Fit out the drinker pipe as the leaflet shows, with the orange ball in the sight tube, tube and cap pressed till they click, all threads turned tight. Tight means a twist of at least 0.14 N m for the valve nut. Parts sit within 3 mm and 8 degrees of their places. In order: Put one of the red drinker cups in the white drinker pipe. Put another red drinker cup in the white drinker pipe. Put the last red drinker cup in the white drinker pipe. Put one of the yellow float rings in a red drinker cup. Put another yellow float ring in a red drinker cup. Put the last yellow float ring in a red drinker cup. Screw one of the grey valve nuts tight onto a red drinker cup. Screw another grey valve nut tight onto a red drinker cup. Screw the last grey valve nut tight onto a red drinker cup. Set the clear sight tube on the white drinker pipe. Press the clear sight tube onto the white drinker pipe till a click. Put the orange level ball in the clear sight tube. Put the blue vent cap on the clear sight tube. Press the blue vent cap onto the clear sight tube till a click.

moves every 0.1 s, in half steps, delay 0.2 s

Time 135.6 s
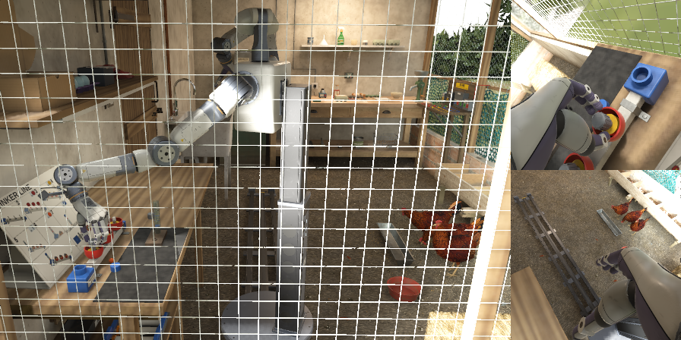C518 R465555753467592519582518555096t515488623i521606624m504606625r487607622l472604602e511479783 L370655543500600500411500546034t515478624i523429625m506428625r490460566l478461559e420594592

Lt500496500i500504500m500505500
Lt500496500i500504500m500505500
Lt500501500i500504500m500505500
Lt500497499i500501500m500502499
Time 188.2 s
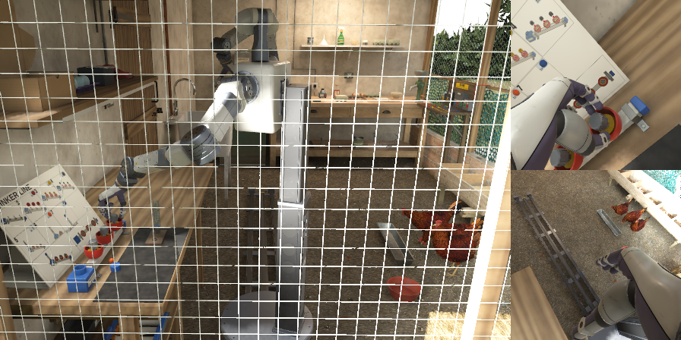C518 R465555753467592520582518555096t515488623i521606624m504606625r487607622l472604602e511479783 L371656594500600501599500489035t515478624i524428625m506428625r490460566l479461559e460579548

L499500502500392500500
L498502503498394499500e463584597
L498502503498394499500
L498500503498394499500
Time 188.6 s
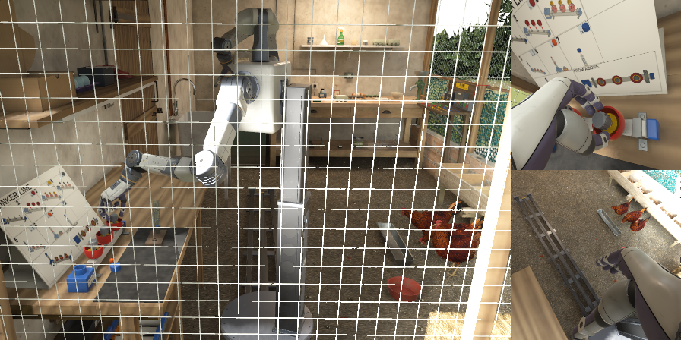C518 R465555753467592520582518555096t515488623i521606624m504606625r487607622l472604602e511479783 L371655593499600501581500559035t515478624i524428625m506428625r490460566l479461559e462602563

L500500503500394497500
L501500506500406497500
L497498505500432500500e461524603
L498498503500450500500e478528620
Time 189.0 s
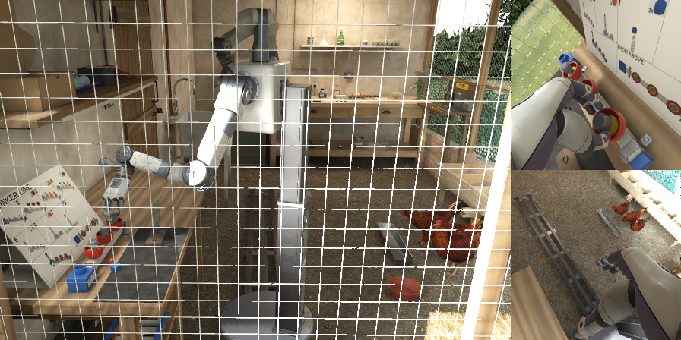C518 R465555753467592520582518555096t515488623i521606624m504606625r487607622l472604602e511479783 L371655593499600501514500599035t515478624i524428625m506428625r490460566l479461559e451614585

L500502503500456497500e479520623
L502502504500458497500e473506611
L499502504500468497500e474496577
hold
